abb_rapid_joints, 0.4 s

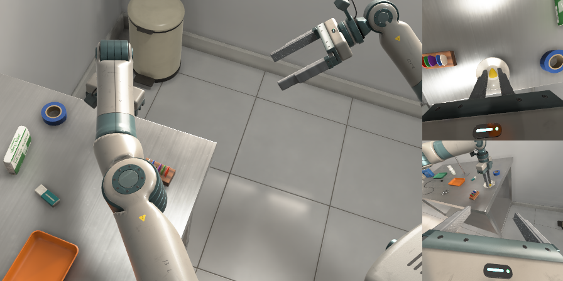R joints 43 57 -18 94 -73 81 -21, 640 -349 181, 30 77 -56, 76 -55 -35, 128. L joints 84 -8 -81 21 76 -93 -28, 787 30 19, -6 8 -99, 84 55 0, 29. Torso joints 671. Camera 121 345 1132, 39 -38 -84, -58 -81 10
T_ROB_R: MoveAbsJ [42.7,56.9,-17.6,93.9,-72.8,81.0,-20.8], vmax, fine, tool0;
T_ROB_R: g_MoveTo 128.0;
T_ROB_L: MoveAbsJ [84.1,-8.1,-80.7,21.3,76.0,-93.1,-27.8], vmax, fine, tool0;
T_ROB_L: g_MoveTo 29.2;
Set_torso [670.6];

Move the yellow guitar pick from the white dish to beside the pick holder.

T_ROB_R: MoveAbsJ [42.8,56.8,-17.7,93.8,-72.8,81.1,-20.8], vmax, fine, tool0;
T_ROB_L: MoveAbsJ [83.5,-7.7,-80.6,22.2,75.7,-92.5,-27.1], vmax, fine, tool0;
